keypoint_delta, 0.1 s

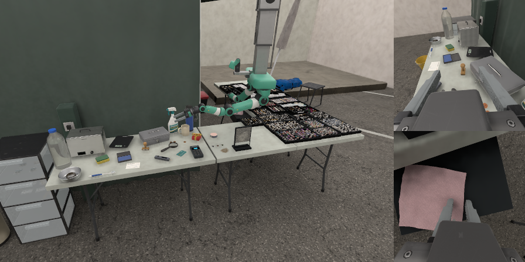R 507 1133 2711, 37 93 -6, -17 0 -99, 25. L -184 792 1761, -92 34 -17, -18 0 98, 80. Base. Camera 1814, 0 46 89, 100 0 0

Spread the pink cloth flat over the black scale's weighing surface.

R500510500500500500500500500 L500500500
